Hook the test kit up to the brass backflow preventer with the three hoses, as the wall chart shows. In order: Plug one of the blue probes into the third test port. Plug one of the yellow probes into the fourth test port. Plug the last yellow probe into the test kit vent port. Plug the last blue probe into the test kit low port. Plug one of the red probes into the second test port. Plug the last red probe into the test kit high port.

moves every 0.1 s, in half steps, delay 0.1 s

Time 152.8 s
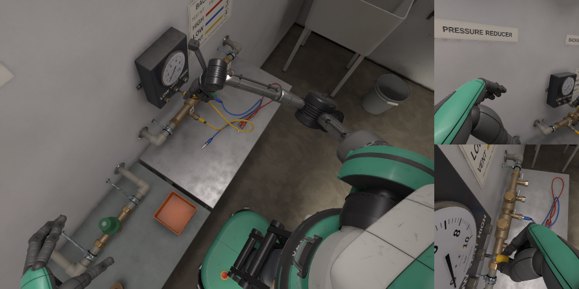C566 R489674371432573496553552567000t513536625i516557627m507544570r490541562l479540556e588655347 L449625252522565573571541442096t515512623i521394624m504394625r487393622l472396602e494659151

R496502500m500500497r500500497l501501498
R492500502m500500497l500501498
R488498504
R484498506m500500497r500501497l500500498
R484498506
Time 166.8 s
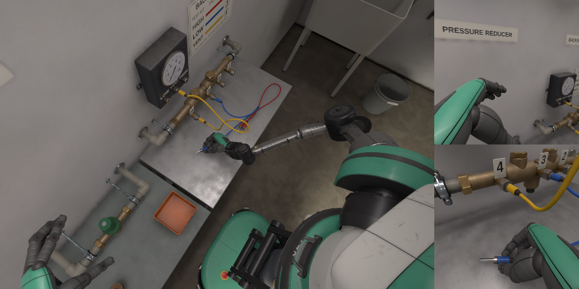C566 R504739348439579494491500600000t513536625i516559626m507543565r490540558l479541552e611665341 L449625252522565573571541442096t515512623i521394624m504394625r487393622l472396602e494659151

R481488467502534501500t504520493i503479492r499501499l500501499
R484490473500526500500t504522491i504477490m500501499l500501499
R489492481500518500500t505523491r499501499
Rt505520493i504480492r500501499
Rt504513496i499486495
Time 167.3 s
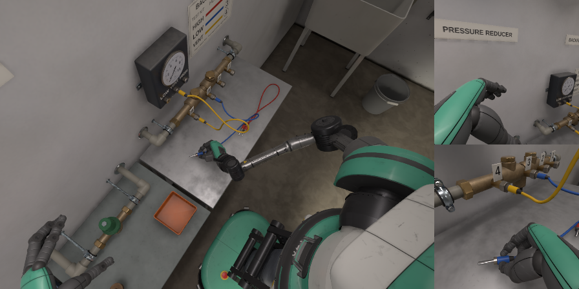C566 R500737343439579507511500599000t512537624i520558626m507545563r490542556l478542551e604672336 L449625252522565573571541442096t515512623i521394624m504394625r487393622l472396602e494659151

R500500500t506511497i498489496r500502499
hold
Ri501488496
hold
hold
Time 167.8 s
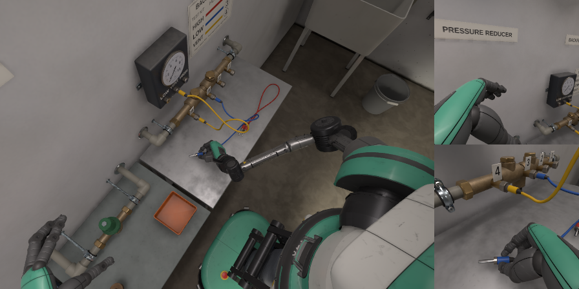C566 R500737343439579507511500599001t513535625i516558626m507545563r490543556l478542551e604672336 L449625252522565573571541442096t515512623i521394624m504394625r487393622l472396602e494659151

hold
hold
R499502497500496500500
R494506494498490499500t505511497i501489497
R489512491499482497500i501490497
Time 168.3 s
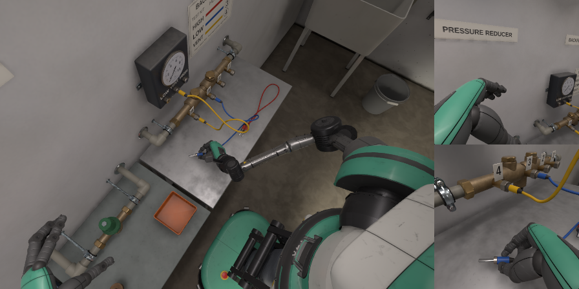C566 R500738342439579504507500600001t514535625i516559626m507545563r490543556l478542551e604671336 L449625252522565573571541442096t515512623i521394624m504394625r487393622l472396602e494659151

R485516486501474498500t505510497
R483518482500468500500t504510497r500500501
R481516481498464499500t503510497l500500501
R477514480499464497500
R474512478499464497500m500500501e484488511
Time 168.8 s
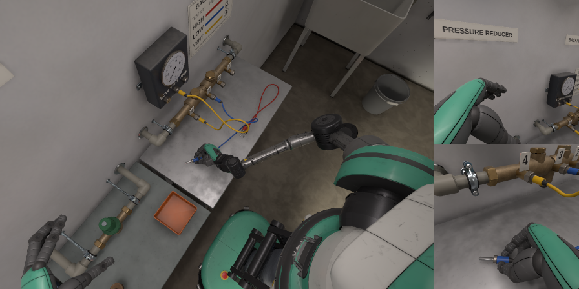C566 R495742337442580487479500598001t515535625i516559626m507545563r490543557l478542551e604670338 L449625252522565573571541442096t515512623i521394624m504394625r487393622l472396602e494659151

R467506474501464498500e479488510
R465502473501464498500t502510497e476488508
R462502471499464497500t502509497
R460500470499466497500r500499500
R459500467499466497500t501509497i501490497
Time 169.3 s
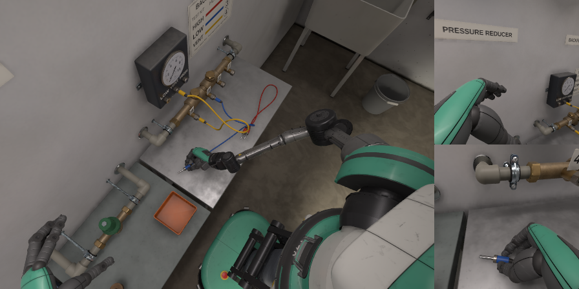C566 R485743329450581470448500586002t516535625i516558626m507545564r490543557l478542552e597667340 L449625252522565573571541442096t515512623i521394624m504394625r487393622l472396602e495659151

R459500467501468498500
R458500466501470498500
R458500466500472500500
R459500467500474500500
R463500469500476500500
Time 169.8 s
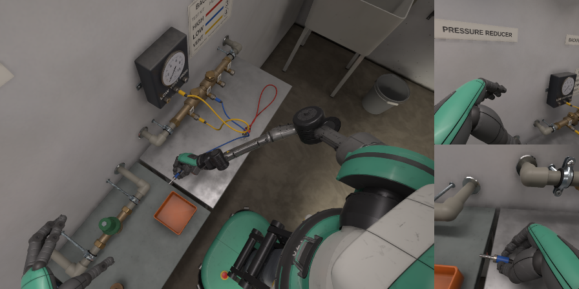C566 R475743320461582458427500568002t516535625i516558626m507545564r490542557l478542552e585664339 L449625252522565573571541442096t515512623i521394624m504394625r487393622l472396602e495659151

R473502476500482500500t499510498
R484502485500488500500
R493500493
R497502498t498511496i502489496
Rt498510497i502490497
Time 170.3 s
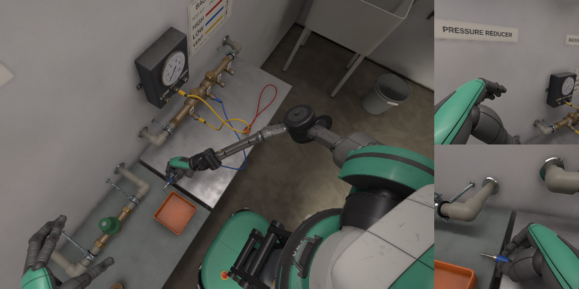C566 R470743316465582454421500561001t516535625i516558626m507545564r490542557l478542552e579662339 L449625252522565573571541442096t515512623i521394624m504394625r487393622l472396602e495659151

Rt498510496
Rt498511496i502489496
R501504498t497510497i501490497m500500499
R499508497t497509497i501491497m499500500
Rt497508498m500500501
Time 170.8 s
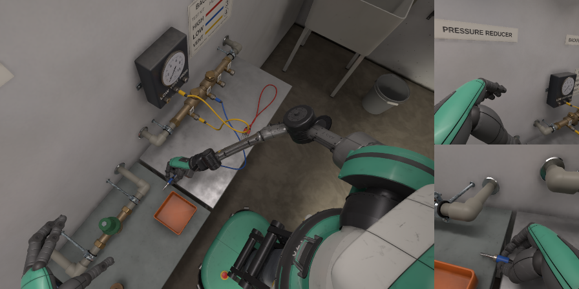C566 R470743316465582454421500561002t516535625i516558626m507545563r490542557l478542552e579662338 L449625252522565573571541442096t515512623i521394624m504394625r487393622l472396602e495659151

Rt497507498i501493498m500500502r500500501l501499501
Rt498506498i501494498m500499503r500499502l501499502
Rm500499503r500499503l501499503
Rt498506499i501495499m500499503r500499503
Rt498505499m500500503l500499502
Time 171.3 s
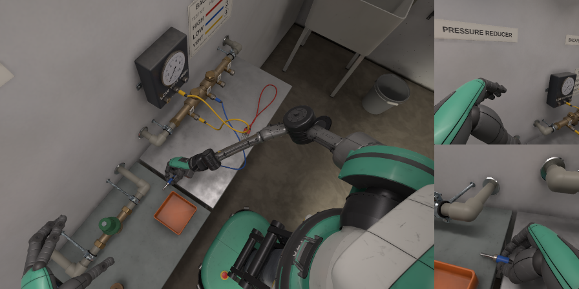C566 R470743316465582454421500561002t516534625i516558626m507544567r490541560l479541554e578662338 L449625252522565573571541442096t515512623i521394624m504394625r487393622l472396602e495659151

Ri501496499r500500502l500499502
Rm500500502
Rr500500502
Rm500500501l501500501
R503506499m500500501r500499501
R500500500i500496499
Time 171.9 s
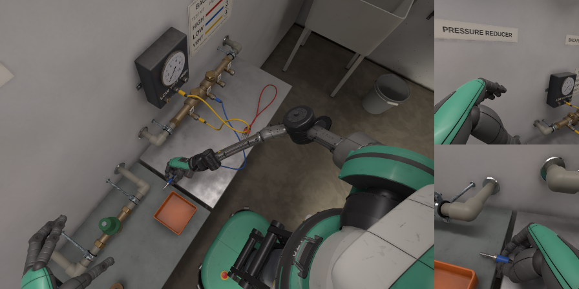C566 R470743316465582454421500561002t516534625i516559626m507544570r490541563l479540557e578662338 L449625252522565573571541442096t515512623i521394624m504394625r487393622l472396602e495659151

hold
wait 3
R500500500
hold
hold
hold
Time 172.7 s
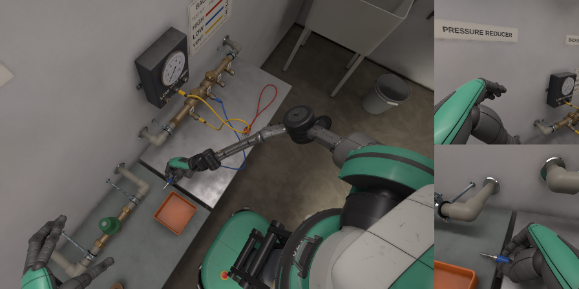C566 R470743316465582455421500561002t515534625i516559626m507543571r490540563l479540557e578662339 L449625252522565573571541442096t515512623i521394624m504394625r487393622l472396602e495659151

R500500500
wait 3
Rt500503499i501497499
R503504499t500501500i500499500
R503506499t500499500i500501500
R503506499t500499500i500502500
Rt500498500i500502500
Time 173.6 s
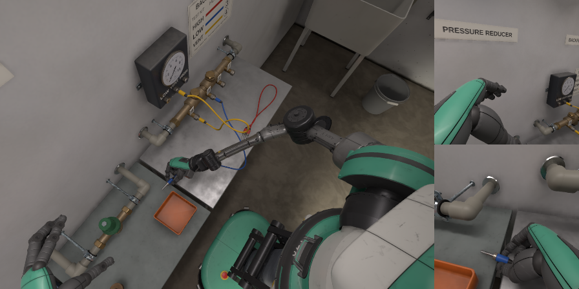C566 R470744316465582455421500561004t515533625i516561626m507544571r490540563l479540557e579663338 L449625252522565573571541442096t515512623i521394624m504394625r487393622l472396602e495659151

Rt500497500i500503500
Rt500496500i499505500m500500501r500500501
Rt500498499i499504499m500500502r500500502l500500502
hold
Rm500500502r500500502
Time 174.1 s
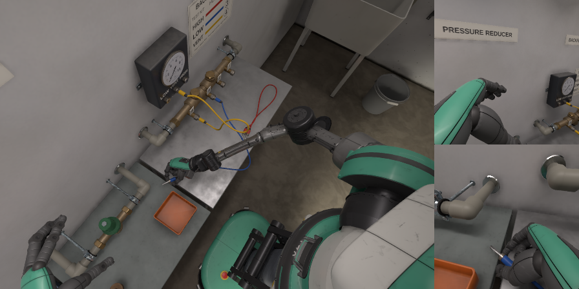C566 R470744316465582454421500561009t515530625i515564625m507544573r490540565l479539558e579663338 L449625252522565573571541442096t515512623i521394624m504394625r487393622l472396602e495659151

hold
Ri499500500
Rl500500501
Ri500499500
hold
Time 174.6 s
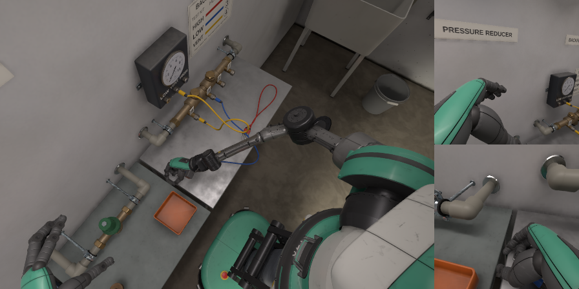C566 R470744316465582455421500561009t516530624i515564625m507544574r490540566l479539560e579663338 L449625252522565573571541442096t515512623i521394624m504394625r487393622l472396602e495659151

hold
hold
R500500500i500499500
hold
hold
R502492501t499497500i499503500
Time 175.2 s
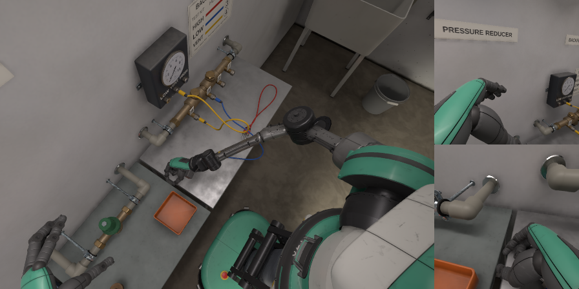C566 R470744316465582455421500561008t516530624i515563625m507544574r490540566l479540560e579663338 L449625252522565573571541442096t515512623i521394624m504394625r487393622l472396602e495659151

R503486502501502498500
R510476506503506495500i500503500
R517470514506512490500t500499500i500501500
R525470521510518485500
R528478520514524483500
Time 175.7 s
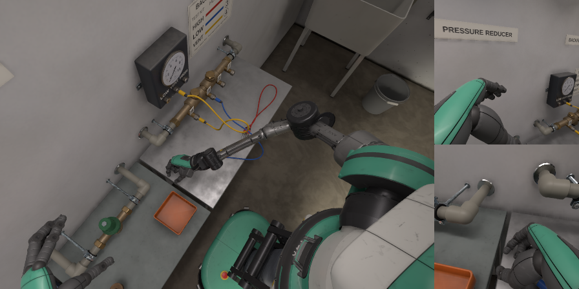C566 R474738319467586461426503568013t515527624i515566625m507544574r490540566l479540560e582659342 L449625252522565573571541442096t515512623i521394624m504394625r487393622l472396602e495659151

R529486518516526479500
R525492516516526479500
R523496517516528479500e481492497
R523500517516528479500
R523502520517528477500
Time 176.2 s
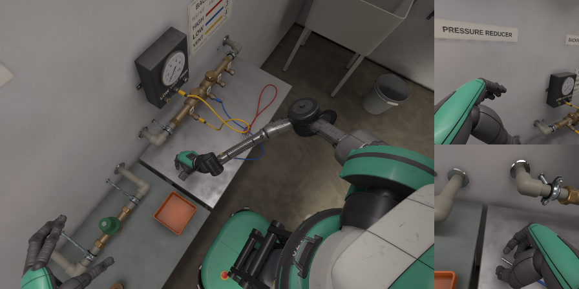C566 R481737324477595480446504584013t515527624i515566625m507544574r490540566l479540560e580657342 L449625252522565573571541442096t515512623i521394624m504394625r487393622l472396602e495659151

R525504516515526476500
R524504518516526479500
R523504517515524481500
R516504512511518486500
R511502509506512490500
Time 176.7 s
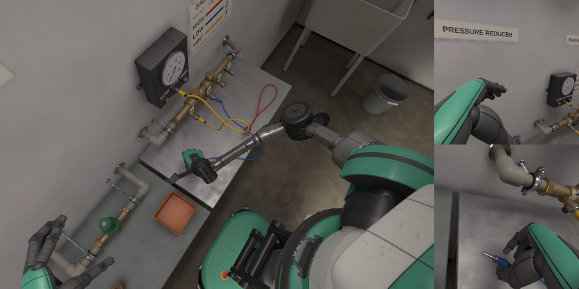C566 R488738329491600496467501594013t515527624i515566625m507544574r490540566l479540560e574659339 L449625252522565573571541442096t515512623i521394624m504394625r487393622l472396602e495659151

R507502504503506495500
R502500501
hold
hold
R500500500501500498500
R499502502502496497500
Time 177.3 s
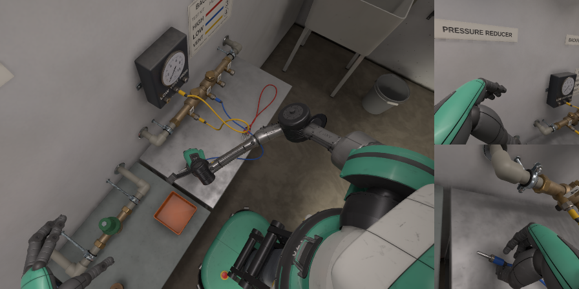C566 R489738329494600497469500595013t515527624i515566625m507544574r490540566l479540560e573659338 L449625252522565573571541442096t515512623i521394624m504394625r487393622l472396602e495659151

R497504501503492495500
R496506500503490492500
R496508500503488492500
R496510500502490494500
R497510501502494497500
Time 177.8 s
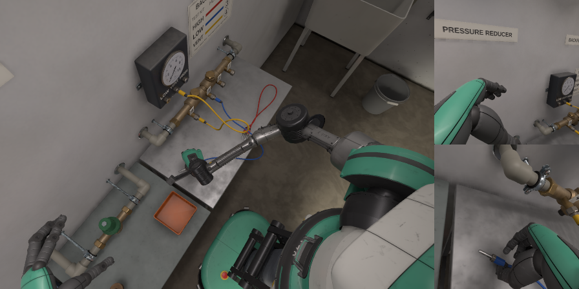C566 R488740330500600500462500592013t515527624i515566625m507544574r490540566l479540560e571659337 L449625252522565573571541442096t515512623i521394624m504394625r487393622l472396602e495659151

R500510500
R502510501
R500510500
R500510500
R501510498
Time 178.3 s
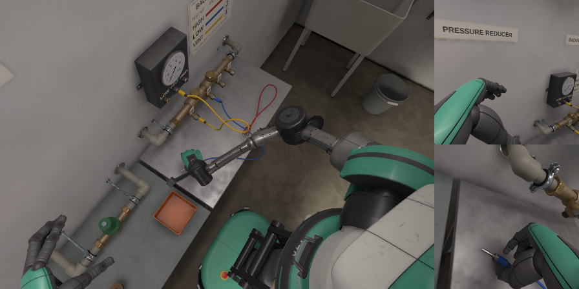C566 R488743330500600500460500592013t515527624i515566625m507544574r490540566l479540560e571660336 L449625252522565573571541442096t515512623i521394624m504394625r487393622l472396602e495659151

R501510498
R500500500
hold
hold
R500500500
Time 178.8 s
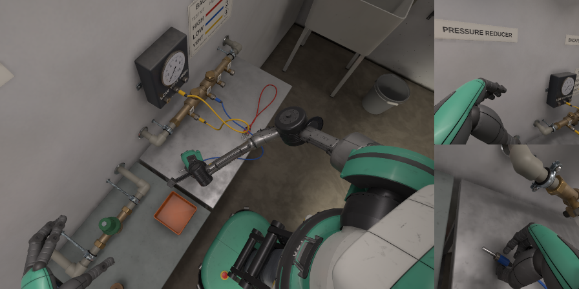C566 R488743330500600500460500592012t515527624i515566625m507544574r490540566l479540560e571660336 L449625252522565573571541442096t515512623i521394624m504394625r487393622l472396602e495659151

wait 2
R501504498t500504500i500497500
R500506500t500505500i500496500
R501508498i500496500
Rt500504500i501495500
Rt500504500i501494500
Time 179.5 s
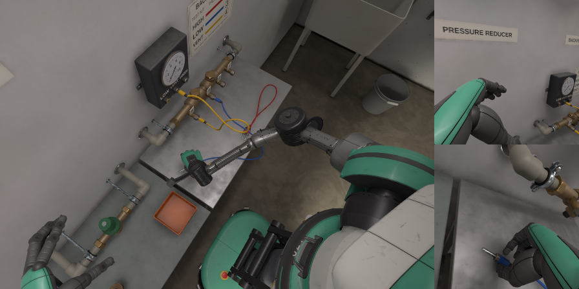C566 R487743330500600501460499592008t515531624i515564626m507544574r490540566l479540560e571660336 L449625252522565573571541442096t515512623i521394624m504394625r487393622l472396602e495659151

Rt500504500
R502508497t500504500i501493499
R502508497497500501500t500504500i501491499
R504506498493500507500t500502500i501493499
R507502497489500517500t501507498i502490497l500500499
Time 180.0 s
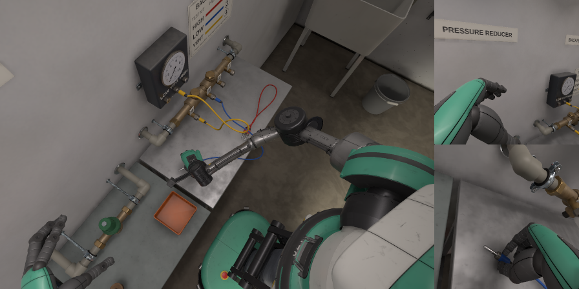C566 R487743330499600501461499592002t515535625i515561627m507544574r490540566l479540560e572660336 L449625252522565573571541442096t515512623i521394624m504394625r487393622l472396602e495659151

R508502498486498526500t502515494i503484494m500500497r500500497l500500497
R508500503484500532500t503521491i504480491l501500497
R510498504483500534500i503481492m500500497r500500497
R508500503482500536500t502522492m500500497r500500497l501501498
R508502503482500536500t502520492i502480492m500500497l500500498
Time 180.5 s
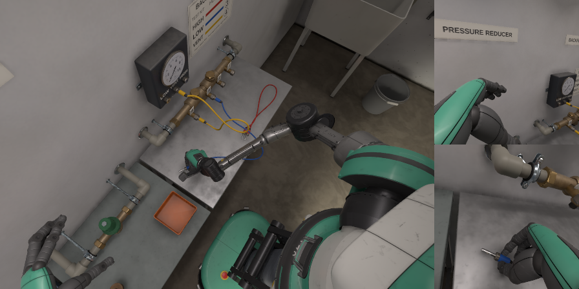C566 R488743330473596488460500592000t515536624i517559626m507544571r490540563l479540557e585662341 L449625252522565573571541442096t515512623i521394624m504394625r487393622l472396602e495659151

R508504503484500537500t503520493m500500497r500500497l500500498e547506509
R505504503484500537500m500500497r500500497l500500498
R505504503485502535500
R506496502488504530500m500500497r500501497l500501498
R504488500489508524500
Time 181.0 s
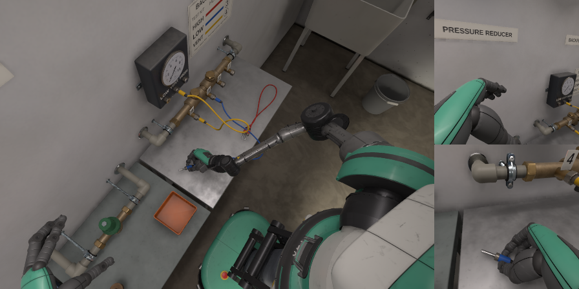C566 R489743330444579476461500592000t515536624i516559626m507544566r490540559l479540554e597664342 L449625252522565573571541442096t515512623i521394624m504394625r487393622l472396602e495659151

R501478498493512515500m500500497l500501498
R499474497498512506500
R498482499t503521492m500501498r499501499
R500494500500502500500
hold
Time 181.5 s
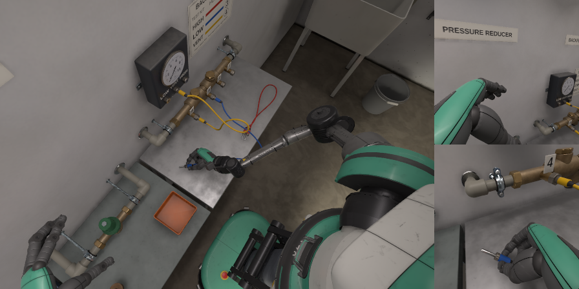C566 R489738330436573478468500595000t515536624i516559626m507544563r490541557l478541551e599665341 L449625252522565573571541442096t515512623i521394624m504394625r487393622l472396602e495659151

Rr500502499
R500502500499502502500t503518493i502482493
R498510499498506506500t503515495i502485495
R501522498499510509500t503513496i502487496
R501526498499510509500t503512496i502488496e504530474
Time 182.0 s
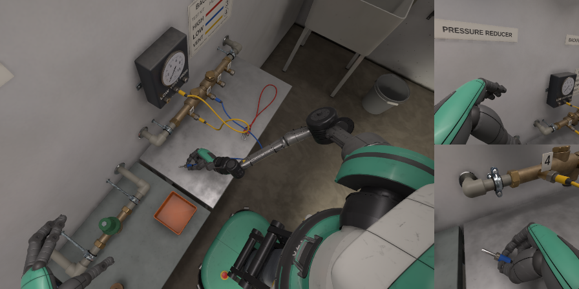C566 R489740330432571480472500596001t515536624i516560626m507545562r490543556l478541551e599668339 L449625252522565573571541442096t515512623i521394624m504394625r487393622l472396602e495659151

R503526499497508508500t502510497i501489497e507530474
R501518498i501490497e508522479
R501508498t502509497e506512487
R501504498t500509498i502489497
Rt500508498
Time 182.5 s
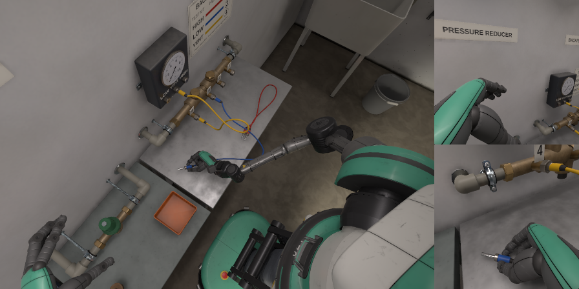C566 R489744330429568482475500597001t516536624i515560626m507545562r490543556l478541551e601672335 L449625252522565573571541442096t515512623i521394624m504394625r487393622l472396602e495659151

Rm500500501
Rr500500501
Rt500511497i501488496r500499501
Rt501517494i503482493m500500501l500500501
R501502498t502521492i504478491e507508493
R501496498i504478491l500501500e511510490
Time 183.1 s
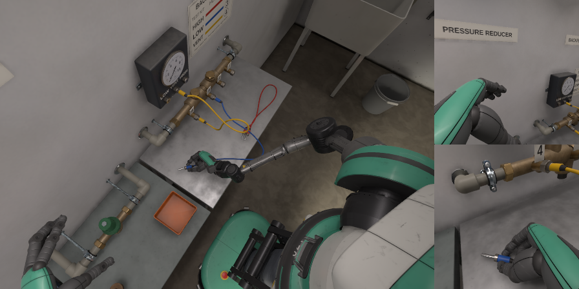C566 R489744330429569482475500597001t516536625i518559626m507545564r490542557l478541552e601672335 L449625252522565573571541442096t515512623i521394624m504394625r487393622l472396602e495659151

R500484500500502500500m500500499r500501499e512504496
R500462500497506501500t502521492e510492506
R504444500494512498500e511484516
R504424500490518496500e510480521
R506412502489522495500e506480520
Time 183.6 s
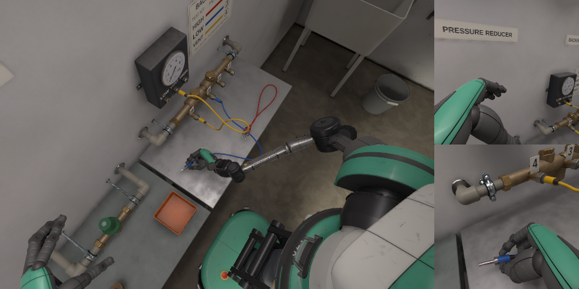C566 R490733330429569485483504599000t511537624i522557626m507545563r490543556l478542551e604670337 L449625252522565573571541442096t515512623i521394624m504394625r487393622l472396602e495659151

R507404504487524494500e501478520
R508402510485528493500e494480517
R506402513485530493500e486482515
R505404518484532492500
R504408524484532492500
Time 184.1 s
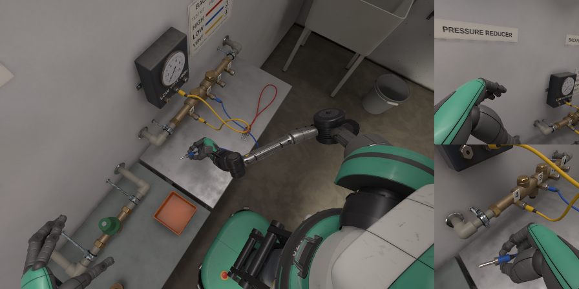C566 R492707333430571494510518598000t511537624i522557626m507545563r490543556l478542551e603666341 L449625252522565573571541442096t515512623i521394624m504394625r487393622l472396602e495659151

R502414527484532492500
R499420531484532492500
R498426532484534492500e452486505
R497434534485534490500
R495440535484532492500
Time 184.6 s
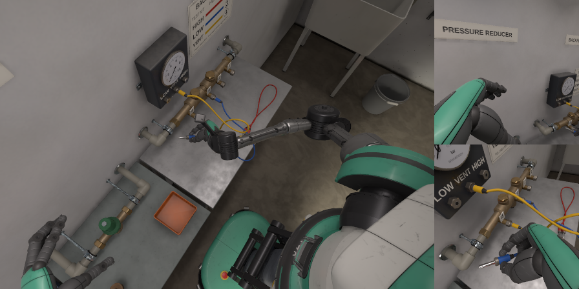C566 R493687342435576503539530587000t510537624i522557626m507545563r490543556l478542551e593663342 L449625252522565573571541442096t515512623i521394624m504394625r487393622l472396602e495659151

R490446538484530492500e450480501
R487450542485528493500e452472505
R485456542490522494500
R484466537493516496500t509520492
R486476529
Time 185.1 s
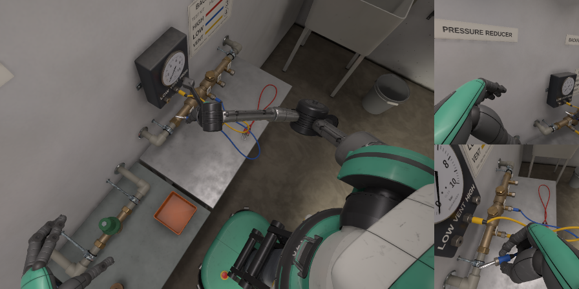C566 R490675352440580508559537572000t510538624i522557626m507545563r490543556l478542551e582657343 L449625252522565573571541442096t515512623i521394624m504394625r487393622l472396602e495659151

R489484521
R494492513
hold
hold
R500502504498500499500t508518494i497481492
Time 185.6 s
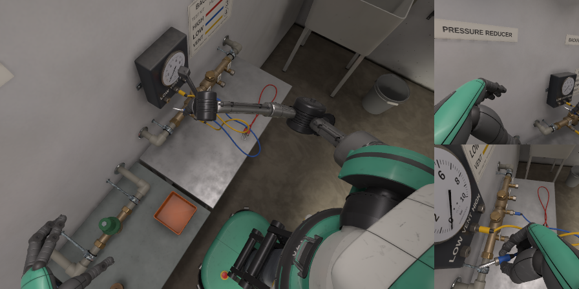C566 R488673355440580508559537571000t510538624i522557626m507545563r490543556l478542551e580656343 L449625252522565573571541442096t515512623i521394624m504394625r487393622l472396602e495659151

R497502508497498498500t508516495i497483493
R494504510496494500500t509514496i499485494
R492504512493490500500t507515496i502486495
R494504513494492498500t505514495
R496502510496494500500t503514495i502487495
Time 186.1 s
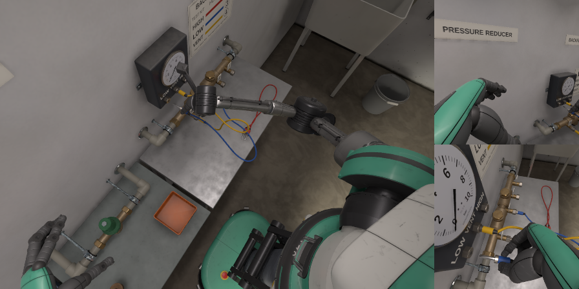C566 R487675358441581501556540573001t513535625i516558626m507545563r490543556l478542551e580656344 L449625252522565573571541442096t515512623i521394624m504394625r487393622l472396602e495659151

R498502503t502513496
Ri502488496
Rt501513496
hold
Rt502512496
